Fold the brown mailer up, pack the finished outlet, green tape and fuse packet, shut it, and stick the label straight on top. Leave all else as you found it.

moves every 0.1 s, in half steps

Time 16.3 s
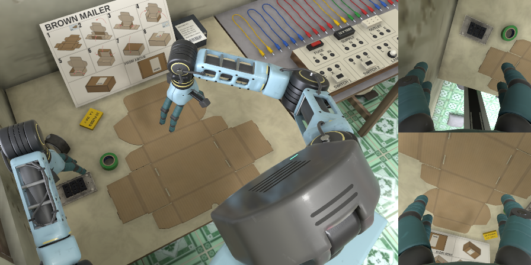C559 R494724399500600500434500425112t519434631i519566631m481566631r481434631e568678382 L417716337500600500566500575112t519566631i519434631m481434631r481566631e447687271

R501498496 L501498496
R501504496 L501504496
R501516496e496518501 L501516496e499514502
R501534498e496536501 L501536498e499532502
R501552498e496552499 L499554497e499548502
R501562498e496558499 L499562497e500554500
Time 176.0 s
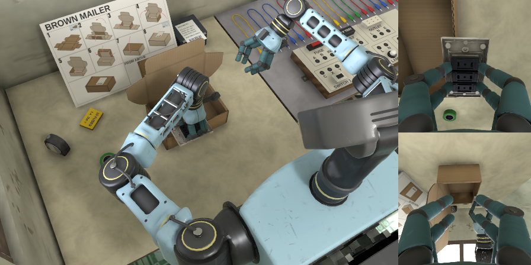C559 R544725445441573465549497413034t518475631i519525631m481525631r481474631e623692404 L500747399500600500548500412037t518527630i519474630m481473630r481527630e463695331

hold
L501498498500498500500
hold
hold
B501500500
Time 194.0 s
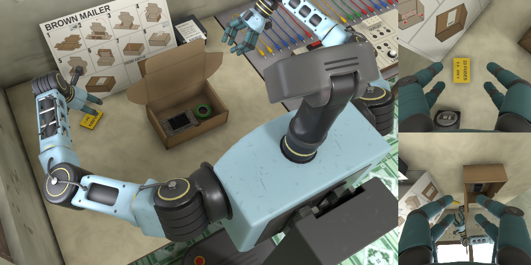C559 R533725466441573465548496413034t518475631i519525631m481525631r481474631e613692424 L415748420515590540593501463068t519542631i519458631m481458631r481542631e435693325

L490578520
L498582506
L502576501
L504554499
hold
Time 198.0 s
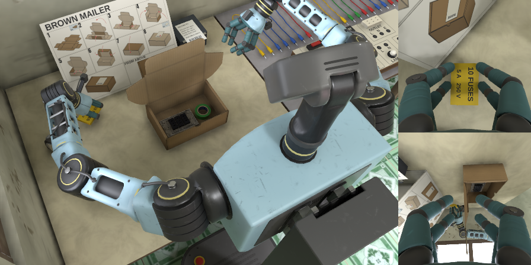C559 R533725465441573464548496413034t518475631i519525631m481525631r481474631e613692424 L415758424514590542593502464033t519525631i519476631m481469632r481531632e439697332

L519384466498520499500m500509500r500490499
L537422434498526499500m500510499r500489498
L555462404498530499500m500512498r500489498
L577494388498532499500r500488498e473496391
L595506391496532499500m500514497e480488395
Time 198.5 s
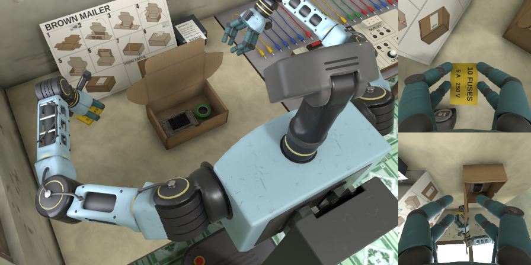C559 R533725465441573464549496413034t518475631i519525631m481525631r481474631e613692424 L423744411520590539586503449035t519526631i519474631m481469632r481530632e432693315

L617508415496532499500r500487497
L634506441497532497500m500515497r500486497
L643502471497532497500m500505499r500496499
L646500495499530497500m500496501r500505501
L644500522499530497500m500493501r500507501
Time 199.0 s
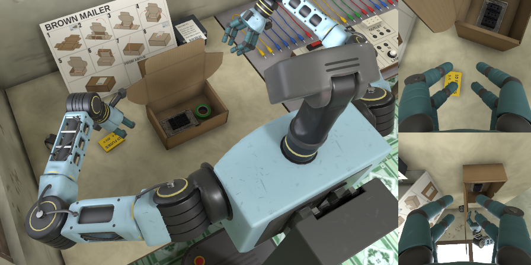C559 R533725465441573464549496413034t518475631i519525631m481525631r481474631e613692424 L450745400527591532573502431035t519526631i519474631m481480630r481520630e431692305

L639500544501528496500r500506501
L634498561501528496500
L630498568501528496500
L628500572501526498500
L621504567503526499500e549518603
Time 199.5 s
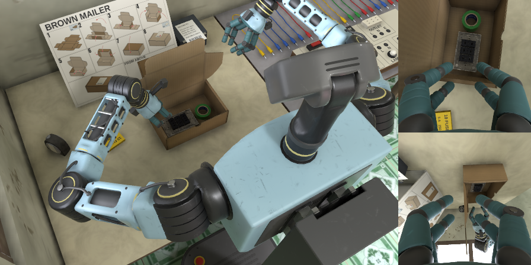C559 R533725465441573465548496413034t518475631i519525631m481525631r481474631e613692424 L478745412535590526558501418035t519526631i519474631m481474631r481526631e438700324

L598516554503520499500
L570528537503514499500
L538526518
hold
L503506499
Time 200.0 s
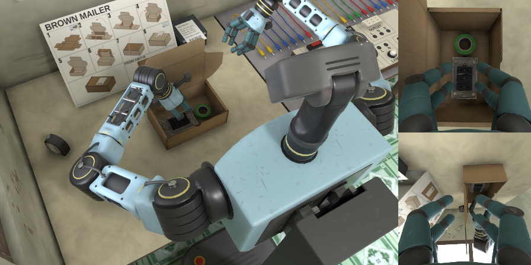C559 R534725466441573464548496413034t518475631i519525631m481525631r481474631e613692424 L492749420538590523549501413035t519526631i519474631m481474631r481526631e445703335

hold
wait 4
L499500497
hold
hold
L476490484497498503500t500502500i500498500m500498500r500502500
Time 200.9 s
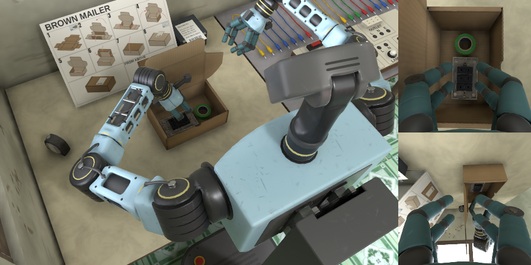C559 R533725465441573464548496413034t518475631i519525631m481525631r481474631e613692424 L492750420538590523549501413035t519526631i519474631m481474631r481526631e445703335

L451482470493496508500t500506500i500494500m500494500r500506500
L419474452489492513500t500507500i500494500m500493500r500507500
L399472441486490517500i500495500r500505500
L382478436484488518500
L374486435481486519500t500505500i500494500m500494500r500506500
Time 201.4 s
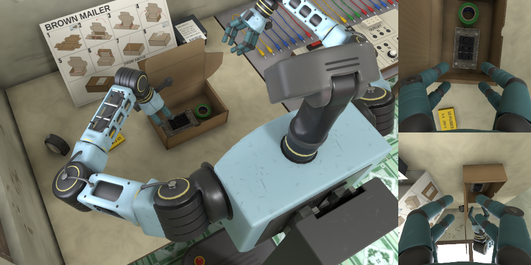C559 R533725465441573464548496413034t518475631i519525631m481525631r481474631e613692424 L473745410528594518555500416049t519533631i519468631m481468631r481532631e438698327

L369496438481486519500t500505500i500494500m500494500r500506500
L368504440483486522500
L369512444483488522500e478472462
L374524452483488522500t500505500i500495500m500495500r500505500e485478474
L389548472485486522500e497492497
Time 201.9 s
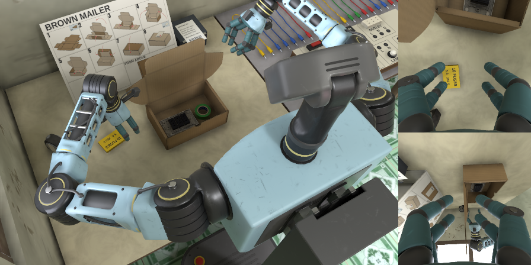C559 R533725465441573465548496413034t518475631i519525631m481525631r481474631e613692424 L446748398512599508563498422063t519540631i519461631m481461631r481539631e432692318

L411574491485486522500
L433584506487488521500
L452578512490490518500
L472552508494494513500
L489528503
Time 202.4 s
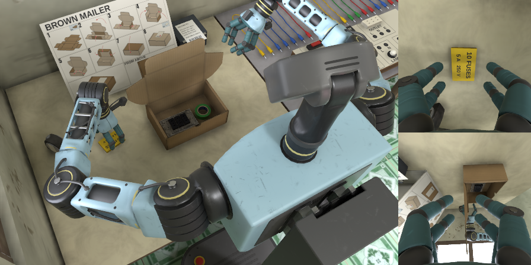C559 R533725466441573465548496413034t518475631i519525631m481525631r481474631e613692424 L433762399501600500568499427067t519542631i519459631m481458631r481541631e435695323

hold
hold
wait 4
L503498499
hold
hold
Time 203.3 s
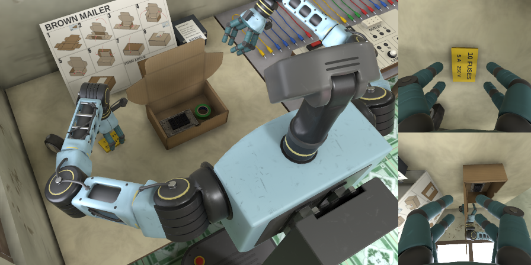C559 R533725465441573464548496413034t518475631i519525631m481525631r481474631e613692424 L433763399500600500569500427067t519542631i519459631m481458631r481541631e435696323

L504522501500502500500t500498500i500504500m500504500r500496500
L504542501500504500500t500494500i500510500m500510500r500490500
L504550499t500495500i500505500m500505500r500495500
L503540499t500498500i500503500m500503500r500497500
L501524496t500499500i500499500m500499500r500501500
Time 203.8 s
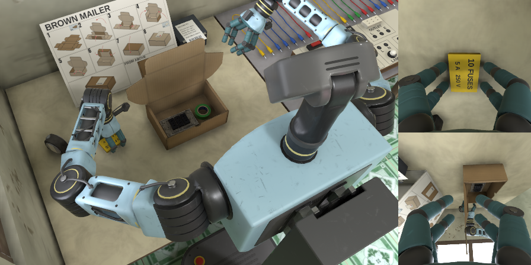C559 R533725465441573465548496413034t518475631i519525631m481525631r481474631e613692424 L434771400500600500567500426056t519537631i519465631m481465631r481535631e437698325

hold
L501502498
hold
Lt499495500i500505500m500505500r500495500
hold
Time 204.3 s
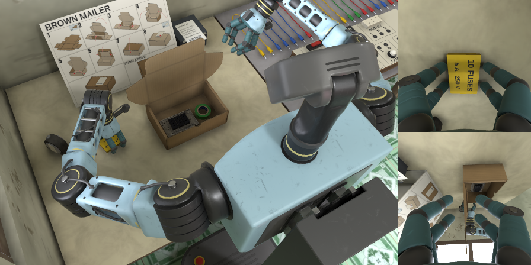C559 R533725465441573464548496413034t518475631i519525631m481525631r481474631e613692424 L434771400500600500567500426053t519535631i519466631m481466631r481534631e437699325

Lt500495500
Li500505500m500505500r500496500
Lt500494499i500510499m500510499r500490499
Lt500490498i500515497m500515497r500484497
hold
Lt500494499i500510498m500511498r500488498
Lt500493499i500513497m500513497r500486497
Lt500492499m500514497r500485497
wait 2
L501490498
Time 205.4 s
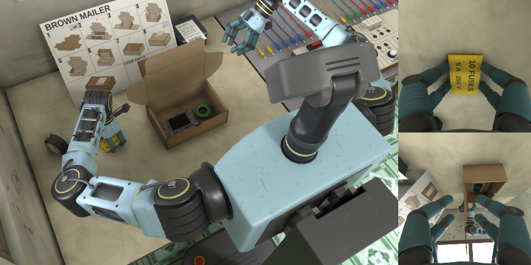C559 R533725465441573464548496413034t518475631i519525631m481525631r481474631e613692424 L434771400500600500567500426045t519531631i519470631m481470631r481531631e437699325

L501470498
L498438499500502500500
L496408499500504500500
L493386502500508500500
L486378506500512500500e482452505
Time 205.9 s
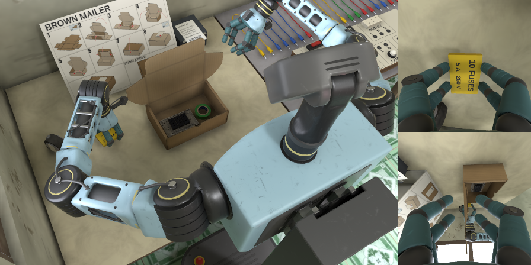C559 R533725465441573464548496413034t518475631i519525631m481525631r481474631e613692424 L433758400499600500566501425045t519531631i519470631m481470631r481531631e435695323

L511396504500514500500
L559434493498512499500
L607468487498512499500
L633490489498512499500
L641496506501510498500
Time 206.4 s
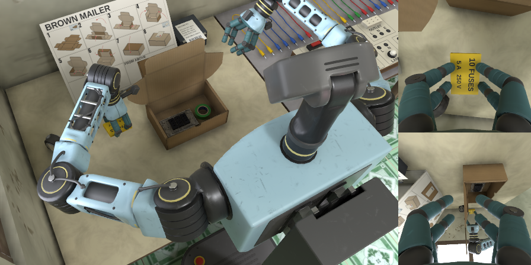C559 R533725465441573464548496413034t518475631i519525631m481525631r481474631e613692424 L446745400499600500559501419031t519525630i519477629m481470631r481531631e433691324

L640500529499510497500
L634500548499510497500
L630500561501510498500e554512594
L626500567500510500500
L624500566500510500500
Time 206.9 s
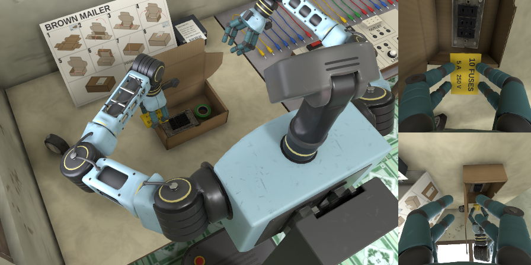C559 R533725466441573464548496413034t518475631i519525631m481525631r481474631e613692424 L473745410500600500553500415031t519525630i519477629m481470631r481531631e442695340

L608508557
L581524542503506499500
L549530524
L522524509
hold
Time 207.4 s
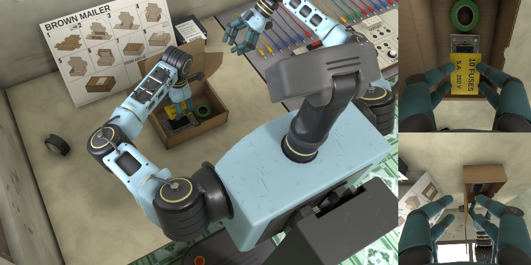C559 R534725466441573464548496413034t518475631i519525631m481525631r481474631e613692424 L489749419500600499549500413031t519525630i519477629m481470631r481531631e453697351

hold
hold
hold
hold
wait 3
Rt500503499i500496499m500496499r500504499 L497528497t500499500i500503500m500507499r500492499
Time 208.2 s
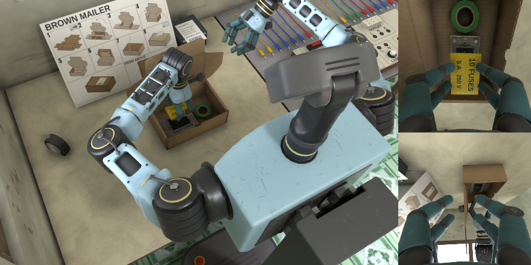C559 R534725465441573464548496413034t518475631i519525631m481525631r481474631e613692424 L490750419500600500549500413031t519525630i519477629m481470631r481531631e453697351

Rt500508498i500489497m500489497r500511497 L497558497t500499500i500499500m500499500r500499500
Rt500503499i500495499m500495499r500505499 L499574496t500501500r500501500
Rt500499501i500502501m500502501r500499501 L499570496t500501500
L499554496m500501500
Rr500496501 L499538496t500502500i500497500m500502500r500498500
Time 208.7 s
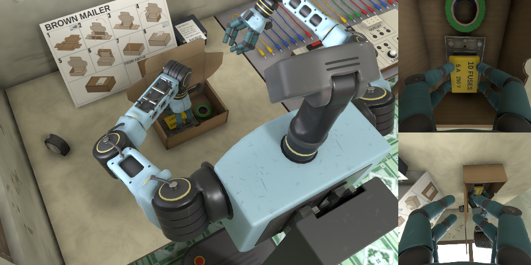C559 R534725466441573464548496413029t518477631i519522631m481522631r481478631e613692424 L489763419500600500549500413032t519525630i519477629m481469631r481532631e456702350

L499520497t500502501i500496501m500503500r500496500
Lt500508501i500489502m500497500r500502500
Lt500509501i500487503
Lt500510501i500486503
Lt500503500i500489502
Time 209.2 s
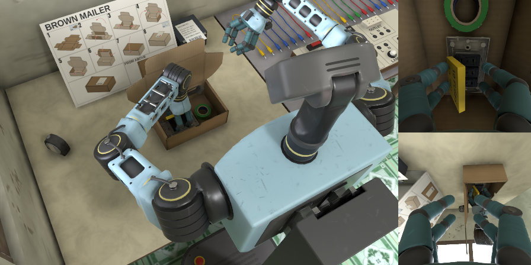C559 R533726466441573464548496413030t518477631i519523631m481523631r481476631e613692424 L489765419500600500549500413054t519535631i519465631m481466631r481533631e456703349

Lt500499500i500497501
Li500503500
Lt500502500i500500499m500496500r500504500
hold
Lt500503500i500498500
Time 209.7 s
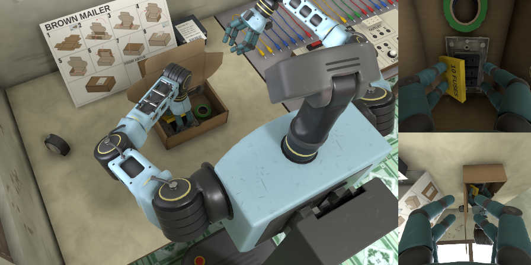C559 R534725465441573464548496413030t518477631i519523631m481523631r481476631e613692424 L489765418500600500549500413056t519536631i519463631m481463631r481537631e456703349

Lt500502500
hold
hold
L499494496
L499478497
L499454497e490478505
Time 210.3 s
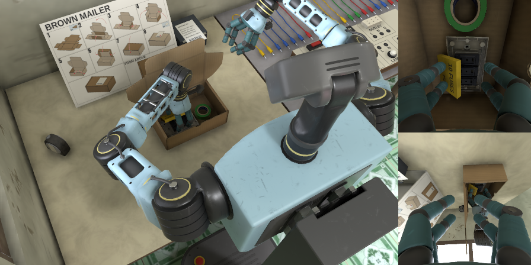C559 R534725466441573464548496413030t518477631i519523631m481523631r481476631e613692424 L489763418500600500549500413059t519538631i519463631m481463631r481537631e456702349

L499424497
L495400494501500496500
L484386484507500485500
L468380475515500471500t500496500i500504500m500504500r500496500
L447384461525500453500i500506500m500506500r500494500
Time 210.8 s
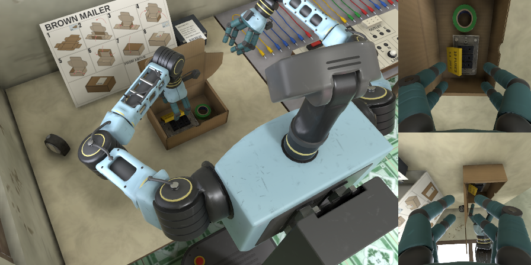C559 R534725466441573464548496413030t518477631i519523631m481523631r481476631e613692424 L487742416510599506549500413055t519536631i519464631m481464631r481536631e449696346

R498498493 L432390449534500439500t500496500i500504500m500504500r500496500
R490506486502504501500 L421398446539500428500t500496499i500505499m500505499r500495499
R480514477504508501500 L416402448541500423500t500496500i500505500m500505500r500495500
R475522473504510501500 L413410462543500421500t500499500i500503500m500503500r500497500
R474526475t500504500i500496500m500496500r500505500 L412416479544500419500t500495500i500508499m500508499r500492499
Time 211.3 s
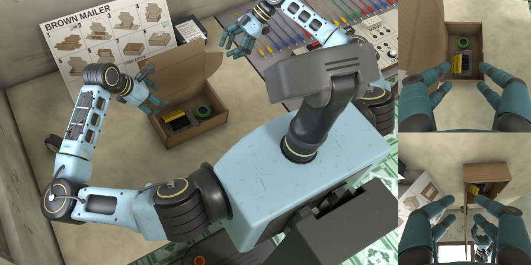C559 R530728462440573468545498411030t518477631i519523631m481523631r481476631e615693423 L472721407556576532549500413044t519531631i519471631m481471631r481529631e434696318

R477526480502504501500t500505499i500494499m500493499r500506499 L410426499547500418500t500498500i500502500m500502500r500497500e500520441
R479526485t500503500i500497500m500496500r500504500 L413438517547500416500t500494500i500508499m500508499r500492499e514532483
R481524488t500506498i500492498m500492498r500508498 L430456543547498418500t500499500i500500501m500500501r500499500
R483522488t500504500i500497500m500496500r500503500 L451476562543498421500t500496499i500506499m500506499r500494499
R488516492t500504501i500497501m500496501r500503501 L475496574537498434500t500501500i500499500m500499500r500501500
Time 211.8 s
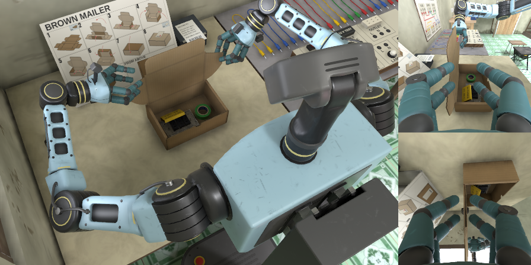C559 R526733460439573469544499410015t518485630i519516630m481515630r481484630e614696422 L457709414586521547548500413032t519525630i519477630m481477630r481522630e437703315

Rt500503501i500498501m500497501r500502501 L493508569528498450500t500497500i500505499m500505499r500495499
Rt500504501i500497501m500496501r500503501 L504508547518498470500t500500501i500498501m500498501r500503501
Rt500505500i500495500m500495500r500504500 L507504525
Rt500506500i500495500m500495500r500505500 L505502506504498495500i500497501
Rt500506500i500495500m500494500r500505500
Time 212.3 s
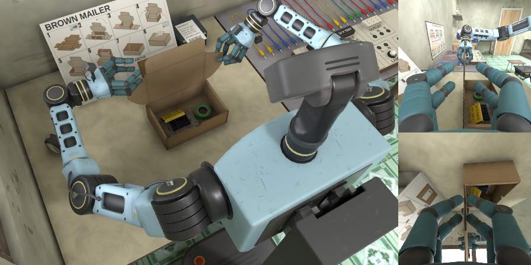C559 R525734459439573469544499410003t518492631i519511631m481509631r481489631e613697422 L457710422587500549549500413033t519525631i519476631m481476631r481525631e444708327

Rt500505500i500495500m500494500r500505500 L501500498
Ri500495500r500505500
Rt500503499i500497499m500496498r500503499
Rt500508496i500489494m500487493r500512494
Rt500504498i500496497m500494497r500505497 L503498499
R499498496
hold
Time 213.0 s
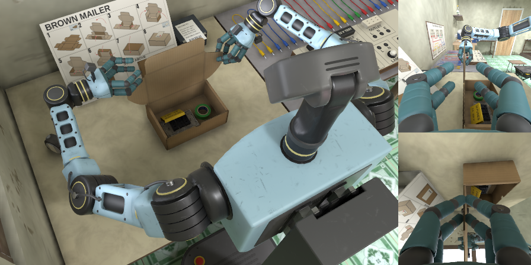C559 R525734459439573469544499410000t518495631i519508631m481506631r481491631e613697422 L457710423587500549549500413034t519525631i519475631m481475631r481525631e444708327

hold
R501498498 L503500497
hold
Rt500502499
R501500498 L511498504
R501502498 L528498517
L540498525t500495500i500505500m500505500r500495500
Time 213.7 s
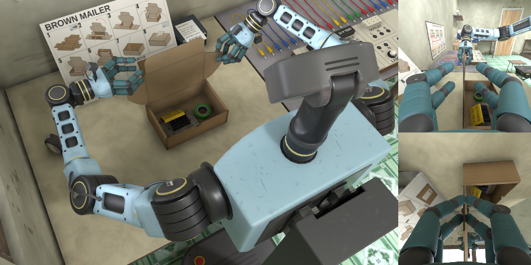C559 R525734459439573469544499410000t518495631i519508630m481506631r481491631e613697422 L459710424587500549549500413034t519525631i519475631m481475631r481525631e445708327

R501502496 L545498529498500499500
L541498523t500499500i500501500m500501500r500499500
L536498520t500494498i500510497m500510497r500491497
R501502498t500502499i500496499 L531498514t500495500i500505500m500505500r500495500
L529498513
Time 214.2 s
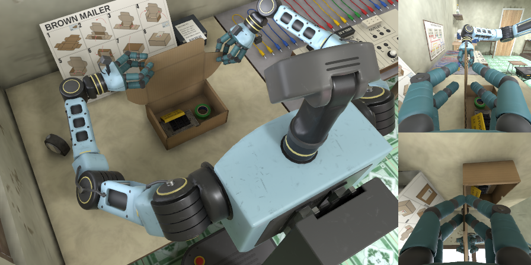C559 R525734459439573469544499410000t518495631i519508631m481506631r481491631e613697422 L467710429587501549549499413018t519518630i519484630m481484630r481517630e447710330

L524500510t500497501i500501501m500501501r500498501
Lt500494498i500510497m500510497r500491497
Ri500497498 Lt500499500i500501500m500501500r500499500
hold
Lt500497501i500502502m500502502r500499502
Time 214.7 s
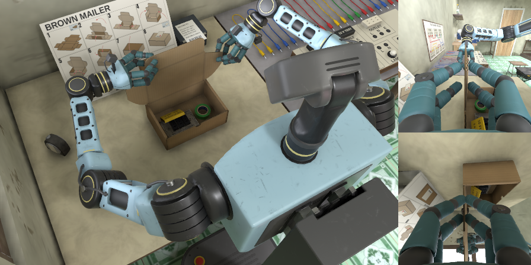C559 R525734459439573469544499410000t518495631i519508630m481506631r481491631e613697422 L470710431587501549549499413011t519514631i519487630m481487630r481513630e448710331

L501498498i500503501m500503501
Lt500495500i500504500m500504500r500496500
Lt500495500i500506500m500506500r500495500
Lt500495500r500495500
Li500505500m500505500r500495500
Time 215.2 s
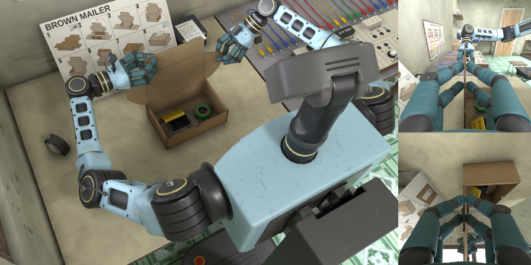C559 R525734459439573469544499410000t518495631i519508630m481506631r481491631e613697422 L470710431587501549549499413000t519509632i519492632m481492632r481509631e448710331

Lt500496498i500506497m500506497r500494497
Lt500488494i500518490m500518490r500483491
Lt500481489i500528482m500527482r500473483
Lt500480488i500530480m500530480r500471481
Lm500529480
hold
hold
hold
hold
L499498496
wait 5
L499498496504502501500
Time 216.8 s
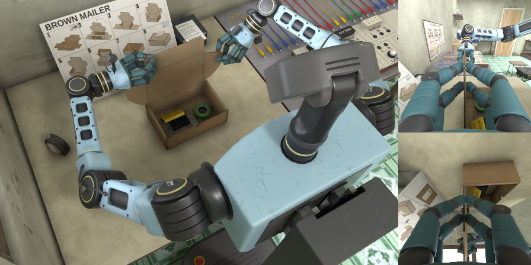C559 R525734459439573469544499410000t518495631i519508630m481506631r481491631e613697422 L470710431587501549549499413000t519507630i519494631m481494631r481507631e448710331

L500500492520504510500
L504500487538506520500
L508502480557506532500e499504496
L510506476569508540500
L510508476576508545500
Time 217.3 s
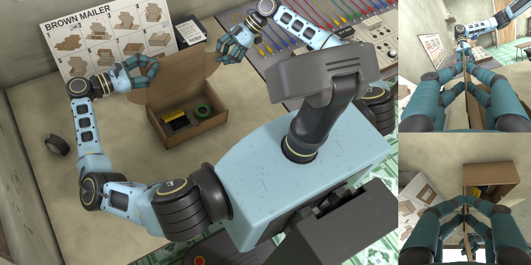C559 R525734459439573469544499410000t518495631i519508630m481506631r481491631e613697422 L472710428589502546542536417000t519506630i519493631m481495630r481508631e448711330

L509512478577510547500t500482490i500530480m500527482
L508516480577508549500
L508518482576508551500
L506520481576508553500
L507522483576506553500r500469480e499510483
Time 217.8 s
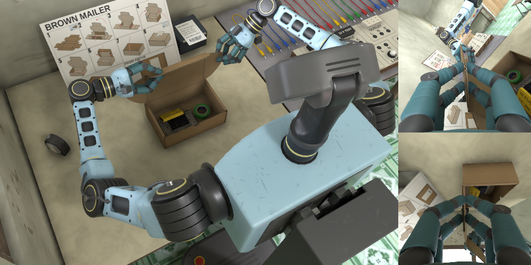C559 R525734459439573469544499410000t518495631i519508630m481506631r481491631e613697422 L474714424590509544516584449000t519506630i519493631m481496630r481508631e450714328

L506524487576504553500e500510479
L504526489576504553500e501512477
L502526492575502555500
L502524494572500552500
L501522496565498547500
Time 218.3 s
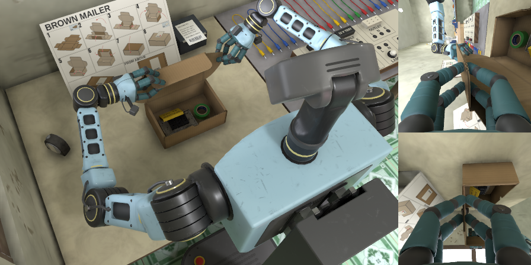C559 R525734459439573469544499410000t518495631i519508630m481506631r481491631e613697422 L475719422585518549480598499000t519506630i519494631m481496630r481509631e450717323

L501518498553498539500t500486493i500523486m500520488r500475486
L499508497527498521500t500495498i500508496m500507497r500491496
L501500498503498503500t500498499i500504498m500503499r500494498
L501494498485500489500t500490495i500517492m500514492r500482491
L500490500478500485500m500516492
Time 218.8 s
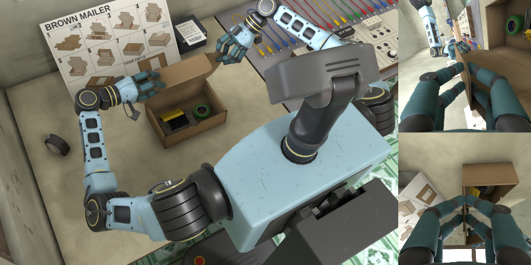C559 R525734459439573469544499410000t518495631i519508630m481506631r481491631e613697422 L475720422583519552472596510000t519507631i519493631m481495630r481510632e451719321

L500490500474500482500t500496499i500506498m500505498r500494498
L500490500474500482500t500501500i500498500m500498500r500502500
L501490498474500482500t500503500i500496500m500496500r500504500
L501490498474500482500t500501500i500500499m500500499r500500499
L501490498474500483500t500502500i500499500m500499500r500502500
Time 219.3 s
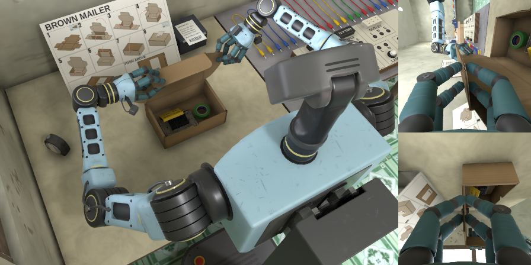C559 R525734459439573469544499410000t518495631i519508630m481506631r481491631e613697422 L475718422586517548485599491004t519509631i519489631m481492631r481512632e451717323

L499490497476500484500t500509500i500493500m500490500r500508500
L481490488483500488500t500513500i500486500m500484500r500511500
L461490477t500505500i500492499m500493500r500503499
L441488467498500499500t500509500i500487498m500489500r500508499
L430486461505502506500i500490498m500493500e473476487
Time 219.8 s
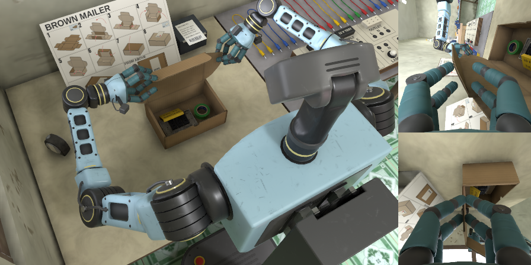C559 R525734459439573469544499410000t518495631i519508630m481506631r481491631e613697422 L468716419587516547491598482032t519522631i519474631m481479631r481521631e449715322

L427488465522512524500i500491499e469466499
L432490470539520544500i500500501
L440494479551526558500i500505501
L447496483555530565500
L450498484558530568500
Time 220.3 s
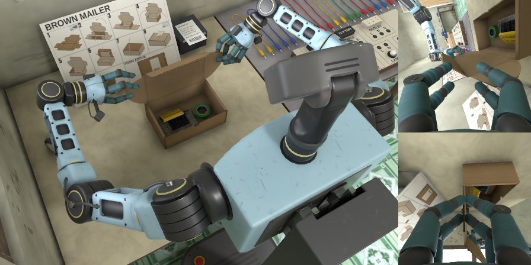C559 R525734459439573469544499410000t518495631i519508630m481506631r481491631e613697422 L454715413585533540459590515036t519526631i519473631m481474631r481526631e443708323

L453498483558532568500
L456502486558534568500
L461506492556536568500
L468514501553542565500
L479524508549548564500
